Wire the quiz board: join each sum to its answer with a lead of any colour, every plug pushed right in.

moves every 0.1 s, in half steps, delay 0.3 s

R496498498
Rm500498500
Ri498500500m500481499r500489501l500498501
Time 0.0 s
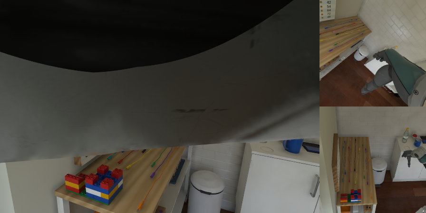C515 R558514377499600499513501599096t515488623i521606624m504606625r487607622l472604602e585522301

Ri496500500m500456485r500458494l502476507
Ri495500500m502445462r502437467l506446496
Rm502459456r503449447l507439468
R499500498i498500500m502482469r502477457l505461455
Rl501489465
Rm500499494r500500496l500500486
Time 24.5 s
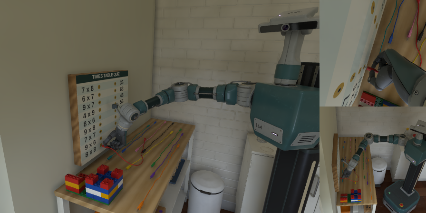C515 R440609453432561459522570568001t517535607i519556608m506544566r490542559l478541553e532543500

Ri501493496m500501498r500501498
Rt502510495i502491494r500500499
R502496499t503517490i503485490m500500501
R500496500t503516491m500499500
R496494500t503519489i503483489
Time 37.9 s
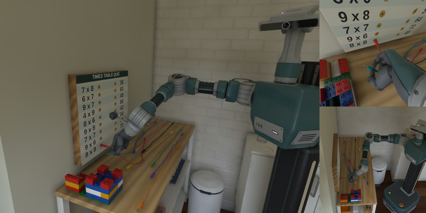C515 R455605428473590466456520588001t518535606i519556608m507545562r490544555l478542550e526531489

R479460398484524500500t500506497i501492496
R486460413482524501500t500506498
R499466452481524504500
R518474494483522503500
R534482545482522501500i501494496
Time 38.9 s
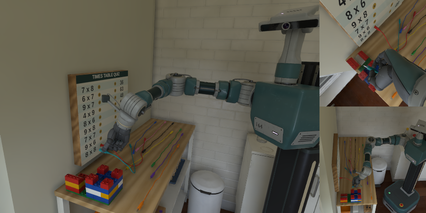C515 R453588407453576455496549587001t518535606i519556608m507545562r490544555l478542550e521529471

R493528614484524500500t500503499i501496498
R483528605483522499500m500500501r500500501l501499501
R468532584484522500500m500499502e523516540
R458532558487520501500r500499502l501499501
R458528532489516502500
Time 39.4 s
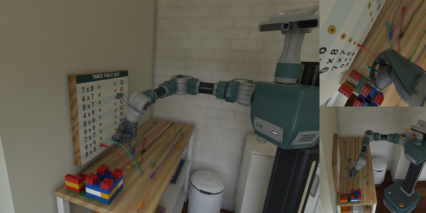C515 R454593438443568455513563577001t518535606i519556608m507545563r490543556l478542551e530533498

R468520517491510501500l500500501
R485510506496506500500
hold
Rm500500501
R502496499
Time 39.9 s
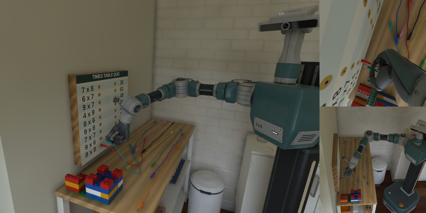C515 R444601450436563456524571567000t518535606i519555608m507544565r490542559l479541553e533537502

R500498500
R494500501501502497500
R488502503500506496500
R488500503498504497500
R492498502
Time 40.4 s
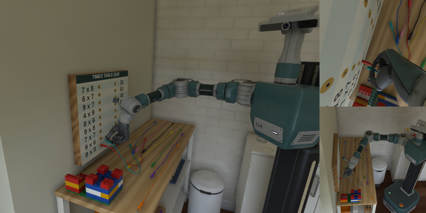C515 R443601450436563456524571566000t518535606i519555608m507544566r490542559l478541553e532537502

R495498503
R496498500
R496498500
R498498501
R501496502501502502500
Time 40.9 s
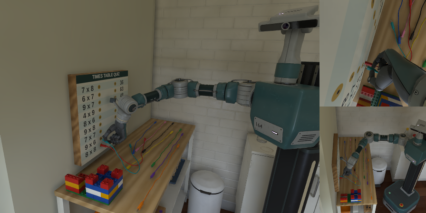C515 R440601451436564457527571565000t518535606i519555608m507544566r490542559l478541553e531538499

R502494503502504503500
R503492505503504505500
R501492506501502506500
R501492506501502506500
R503492505503504505500
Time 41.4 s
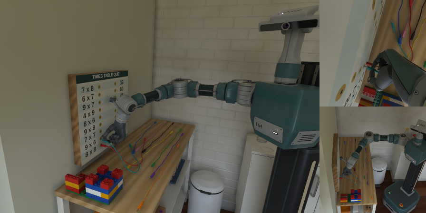C515 R439600452435564459527570565000t518535606i519556608m507544566r490542559l478541553e531538499

R503494501502502503500t502504498i501495497m500500499r499501499
R502496499t501503498i500496497
hold
hold
Rt501503499r500499500
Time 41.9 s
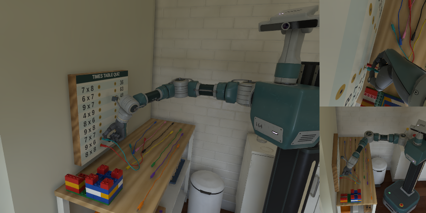C515 R439599453431561461526571566001t518534607i519556608m507544566r490542558l478541553e532537500

Rt501506498i501494497m500500501r500499501
R500498500t502510495i502491494
R498498501t502512494i502489493m500501499r500501499l500500499
R495498503t503514493i503488492m500501498r500501498l500501498
R492498502t503516491i502485490
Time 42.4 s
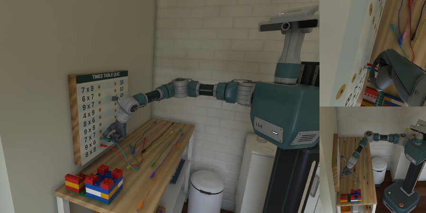C515 R439599453431561461526571566001t518534607i519556608m507544566r490542559l478541553e532537500

R490496499t504519489i501483488m500500498r500501498
R489498502t504521487i504482488
R489498504t505523485i505480486
R487498505t505525482i505479484
R486498504
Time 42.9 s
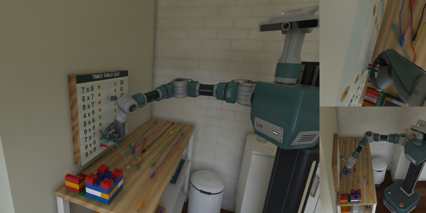C515 R438599454432562461526571566001t517534607i519555607m507545563r490543556l478542551e531537499

R490498503
R492498502
hold
hold
R498498501
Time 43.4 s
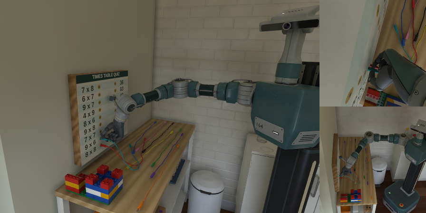C515 R436599454432562461526571566001t517534607i519556607m507545563r490543556l478542551e531538498

R503498498
R506498499
Rt504520487i504483489
Rt501507496i501494497
R505498497t500499500i500501500
hold
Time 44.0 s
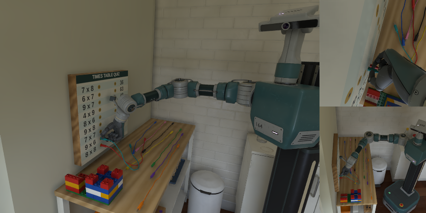C515 R437599454431561461526571566001t517534607i519555608m507545563r490543556l478542551e531538499

Rt500498500i500502500
Rt500497500i500503500
Rt500494500i499507500m500500502r500499501l500499501
Rt500496500i499507500m500499506r500500503l500500503
Rt500498499r500499504l501498505
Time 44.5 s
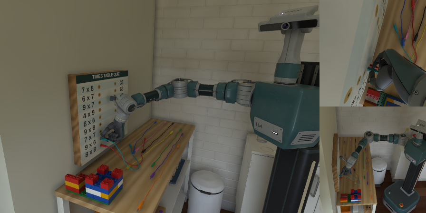C515 R437599454431561461526571566003t517533607i519556608m507545563r490543556l478542551e531538499

Rm500500506r500499503l501499503
Ri500501500m500500506r500498506l501498505
hold
Rr500499504
Rr500500502l500500501
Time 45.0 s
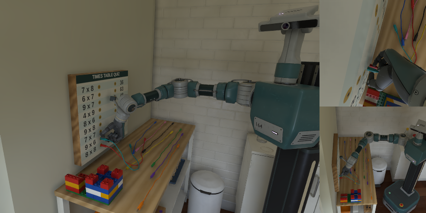C515 R437599454431561461526571566011t517528607i518564608m507544569r490542560l478540555e531538499

hold
R504496500r500500501
R513488506
R526478512503498501500
R556474511510492497500
R580478509519482493500
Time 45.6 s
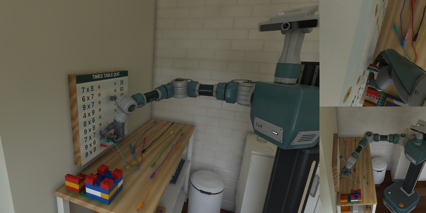C515 R437599454432561461526571566011t517528606i518565608m507544574r490541566l478539559e531538499

R583498523529474490500
R575518544536468486500
R569532557537464485500
R566534561537464485500t500498500i499503500
R566536561539464484500t500493501i499507500
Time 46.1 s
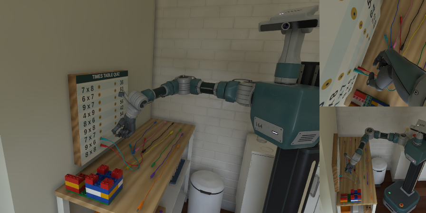C515 R452595458439569462520560577011t517528606i518565608m507544574r490540566l478539559e537534509

R565536559540464485500
R567536558540464485500t500496500e529496529
R563538555537466485500e527498526
R551546542532470488500e515504514
R536554530529474490500
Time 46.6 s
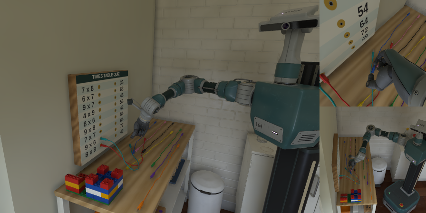C515 R471605475461588473496527596019t517523607i517571608m507544574r490540566l478539559e546534519

R517548513519482493500
R507538503511490496500
R502520499
hold
hold
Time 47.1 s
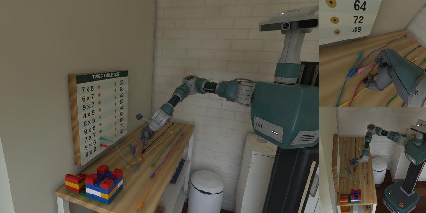C515 R483618486476597491472502596021t517522607i517572608m507544574r490540566l478539559e550535522

hold
R485506495500488500500t500502500i500499500
R472514491500476500500t500506498i501494498m500500499r500500499
R469516491500474500500t500502500i500498500m500500501r500499500
R476514491501478502500t500504499i500496499m499500500r500500499
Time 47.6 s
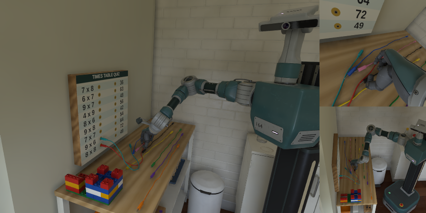C515 R482621486477597493470500595021t517522607i517572608m507544574r490540566l478539559e549536521

R488514495501488502500t501510497i502491497m500500498r500500498l501501498
R497514499500496500500t500499500i500500501m500500501r500500501l501500500
R502514499t500503499i500496499m500500499r500500499l501500500
R502512499t500495502i499505502m500500502r500500502l500500501
R502508499r500500501l500500501
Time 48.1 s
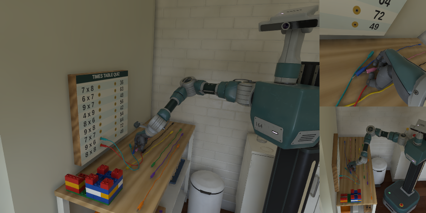C515 R476626484479597489453500588008t517531604i518563605m506544572r490540564l479539558e547538520

hold
Rt500497502
Rt500501501i500498500
Rt500503501i500496501
hold
Rt500504500i500495500
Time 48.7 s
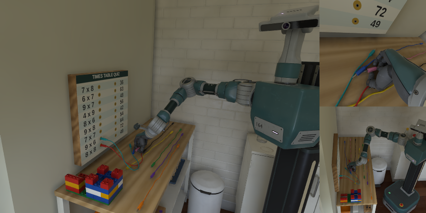C515 R476628484479597489453500588013t517528606i518567607m506544574r490540566l479539560e547539519

R503502501t500503500i501495500
Ri501495500
Rt500498500i500499500
Rt500507497i501492496m500500498r500500498l500500499
Rt502517492i503485490m500500497r500500497l500500497
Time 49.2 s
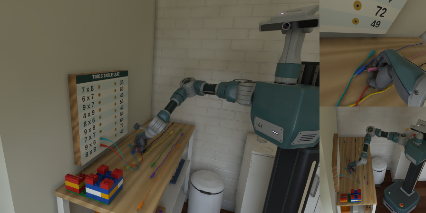C515 R476628484479597489453500588007t518531606i518562608m506544574r490540566l479539560e547539519

Rt503523487i505480486m500500497l501500497
R503500498t503520488i504483488m500500497r500500497
Rt502520488i504481489m500500497r500500497l501501498
R504500500t501516492i503484492m500500497l501500498
Rt501518490i504482490m500500497r500500497l500500498
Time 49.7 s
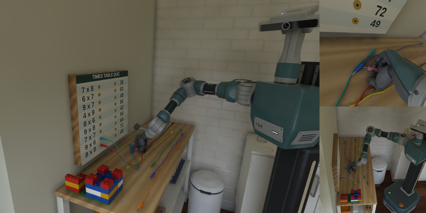C515 R476628484479597489453500588001t518534605i519557606m507544572r490540564l479539557e547539519

R504502500t501520487i504480487m500500497l500500498
Rt501521485i504480486m500500497r500501497l500500498
Rm500500497l500501498
Rm500500497r500501498l500501498
Rm500501498
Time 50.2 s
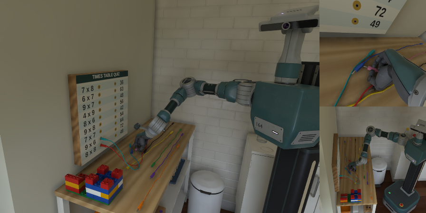C515 R476628484479597489453500588000t519536606i519557607m507544567r490540560l479539554e547539519

hold
Rm500501499r499501499l500501499
R504500500t501519486i504481487
R504486500497504502500t500515490i503485491
R503468498494508501500t500511492i502488493r500502499
R502448492489510502500t499508495i502490495
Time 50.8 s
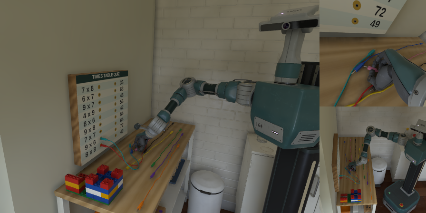C515 R476628484479597489453500588000t519536606i519557607m507545563r490541557l478541551e547539519

R501438478486514504500t499503498i501494497m500500499r500501499l500501499
R498442450484518505500t498500499i499497498r500501499
R493454422483518503500i500498498e467486471
R493464402483518503500i500497498m500500501l500500501e453488456
R492466393483518503500t499500500i500498499r500499501l501499501e449492446
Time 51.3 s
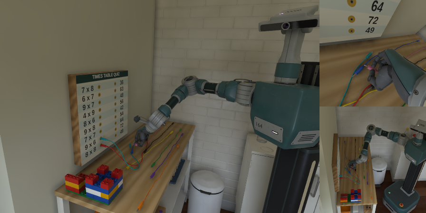C515 R476620483477596484458505591000t519536605i520557608m507545563r490543556l478542551e550536522

R494468387483518503500m500500502r500499502l501499502
R492468388483518503500m500499502
R492470388481518504500t501502500i501496499
R493470390481520504500m500500502r500500501
R495470389481520504500m500500501l500499501
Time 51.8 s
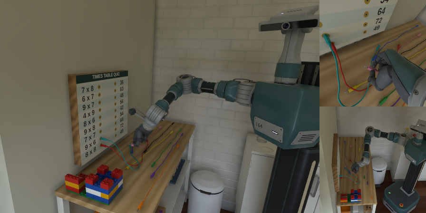C515 R474608457469591473476520595001t517535605i519557607m507545563r490543556l478542551e538533510

R493470390481518504500t500503499
R490470408481518504500
R488470428481518504500
R483472459481518504500
R480474486481518504500
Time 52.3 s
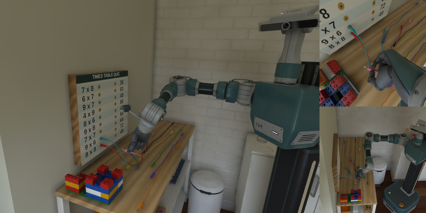C515 R471600426460585465492535593001t517535606i519556608m507544565r490543558l478541553e527534491

R475476520481518504500
R470476548481518504500
R468478575483518503500
R465478593483518503500
R461482600481518504500
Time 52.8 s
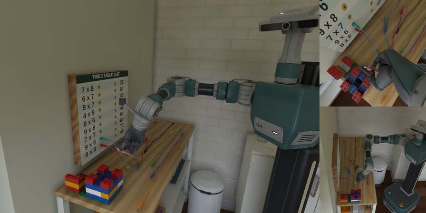C515 R465593418451577459506550586001t517535606i519556608m507544565r490543558l478541553e525534486

R458488594482518506500
R455502573486518504500e517500529
R450514548488516503500e503500505
R455518527490512503500
R470518516492508502500t501504499i500496498
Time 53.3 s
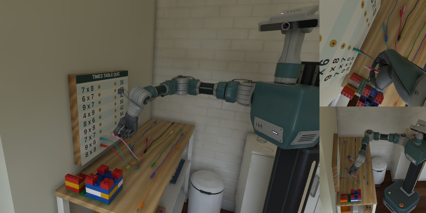C515 R454588442441568456518564574001t517535606i519556608m507544565r490543558l478541553e533534503

R485508506t501505498i500495497
Rt501503499i500497498
hold
hold
Rm500500501
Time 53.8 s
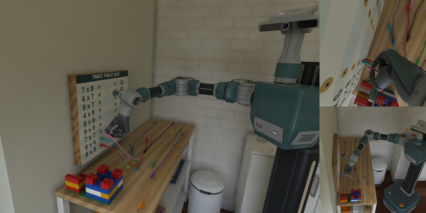C515 R443592450436563456524571566000t518535606i518556608m507544565r490543558l478541553e533536503

hold
R498500501500502500500
R488500503499502498500
R483500503499502498500
R488500503501502497500
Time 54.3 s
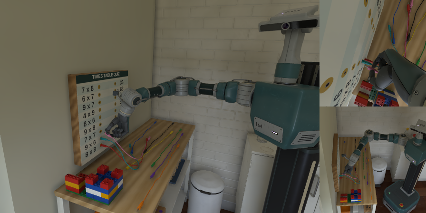C515 R443592450436563456524571567000t518535606i518556608m507544566r490543558l478541553e533536502

R493500504
R495498503
R496498500
R497498499
R500496500499500503500
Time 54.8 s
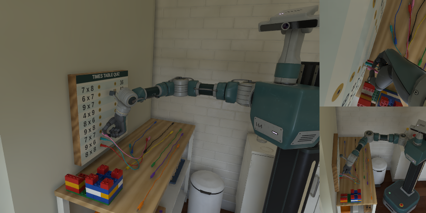C515 R440592451436564457527570566000t518535606i518556608m507544566r490543558l478541553e531536500

R502494503500502504500
R503492505503504505500
R501492506503506505500
R501494506501506506500i501496498r500499501
R501494506501504506500
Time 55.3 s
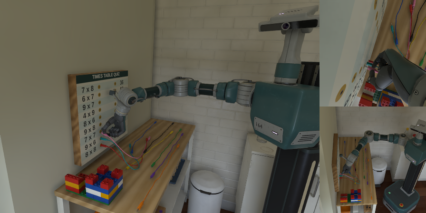C515 R439592452435563458526571566000t518535606i518556608m507544566r490543558l478541553e531536500

R502494503503502505500t501504498i501495497m500500499r499500500
Rm500500498r500501498l501501499
Rr500501498
Rt501503498i501496498r500500499
Rm500500501r500500501l500500501
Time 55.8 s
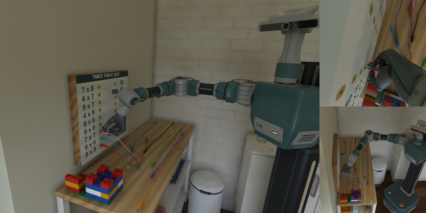C515 R439590453430561462525570567001t518535607i519556608m507544566r490542558l478541553e532536501

R502496499t501506497i501494497
R500496500t501510495i502490495
R498496501t501512494i502489494m500500499r500500499l500500499
R494496501t502515492i503487492
R491496501t503517490i503484489m500501498r500500498
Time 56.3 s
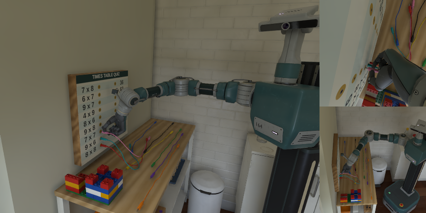C515 R439590453431561462525570567001t518534606i519556608m507544565r490543558l478541553e532535501

R489498502t503519488i504482488
R490498503t504521486i505481486r500501499l500501499
R489496504t504523484i505479484
R486496504t505524483i505478483
R486496504
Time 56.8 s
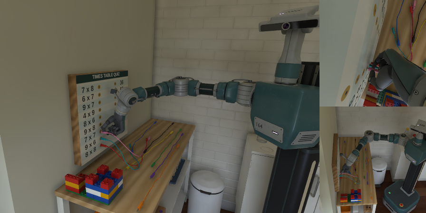C515 R437590454431561462525570567001t516535607i519556608m507545563r490542557l478541552e532536500

hold
hold
R497496499
R503496498
hold
R505496497500500500500t504519487i504483488
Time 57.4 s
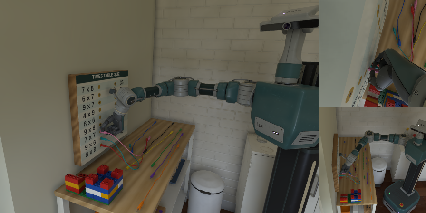C515 R436590454431561462525570567001t516535607i519556608m507545563r490543556l478542551e531536499

Rt501507497i501493497
Rt500499500i500501500
Rt500498500
R503498498t500497500i500502500
Rt500497500i500503500
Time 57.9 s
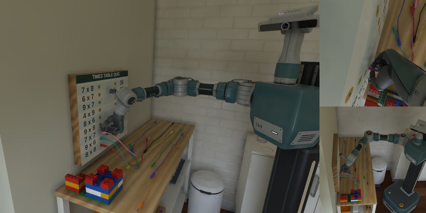C515 R436590454430561462525570566001t516535607i519556608m507545563r490543556l478542551e531536500

Rt500495500i499507500m500499502r500499501l500499501
Rt501496500i499507500m500499505r500500503l501498504
Rm500498507r500499504l500499503
Rm500499507r500499503l501498505
Rm500500506r500497504l500500503
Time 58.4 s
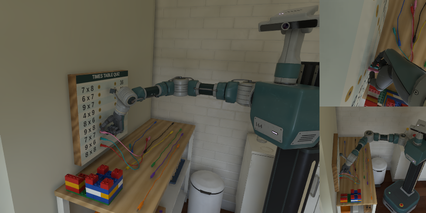C515 R436590454430561462525571566005t516532607i519559608m507545563r490543556l478542551e531536500

Rr500498504l500500503
Rl500500502
Rr500500502
Rr500500502
R504496500l501500501
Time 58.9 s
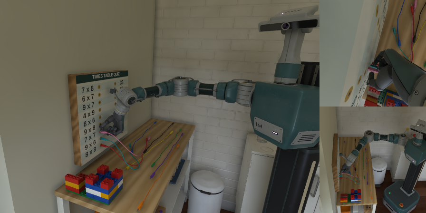C515 R436590454430561462525570566011t517529607i518565608m507544573r490540563l478540557e531536500

R513486506t500501499
R526478512503496501500r500500501
R550474510509480504500l500499501
R568478504516464504500
R560494511522454506500
R542512519525450506500
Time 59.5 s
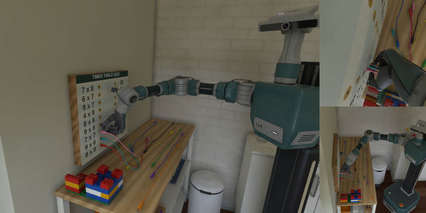C515 R439588456431561461524570567011t517529606i518565608m507544574r490540566l479540559e533535503

R528524528526448508500
R523528531526448508500
R521528532525448506500
R521528532525448506500
R521528532524448509500
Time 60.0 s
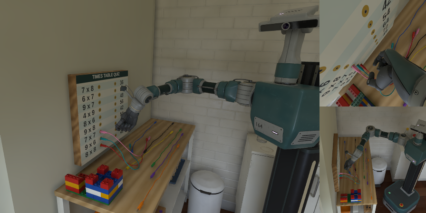C515 R452588460446566448489555583010t517529606i518565608m507544574r490540566l479539560e543534516

R520526530524450509500
R520528530526450508500e528496523
R520528530526448508500
R520526530525448506500
R521528532525448506500
